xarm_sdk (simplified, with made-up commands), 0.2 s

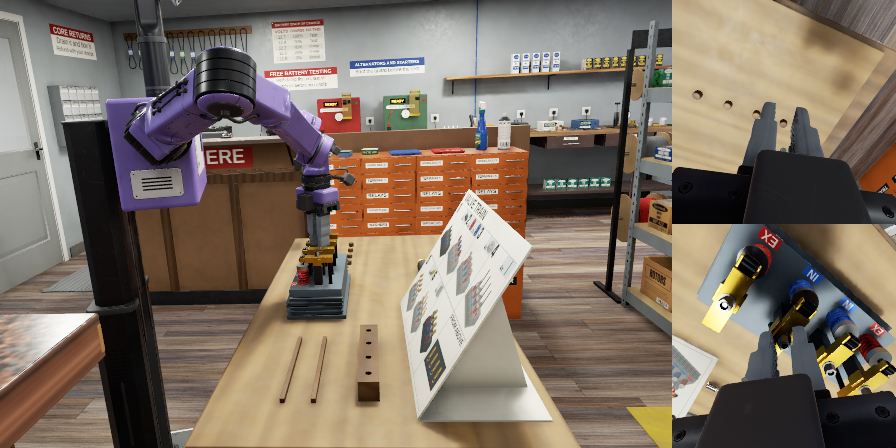R 392 -226 165, 0 0 -100, -54 84 0, 17. L 434 183 196, 0 0 -100, 7 100 0, 17. Base. Camera 231 -1293 474, 18 95 -25, 98 -20 -5
right.set_servo_cartesian([391.6, -225.9, 165.0, 180.0, -0.1, -147.4])
right.set_gripper_position(157)
left.set_servo_cartesian([434.2, 183.3, 196.3, -179.9, 0.0, 175.9])
left.set_gripper_position(155)
base.move(0.0, 0.0, 0.0)

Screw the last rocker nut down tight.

right.set_servo_cartesian([390.9, -226.5, 164.9, 180.0, -0.2, -135.0])
left.set_servo_cartesian([434.2, 183.2, 196.1, -179.9, -0.1, 175.9])
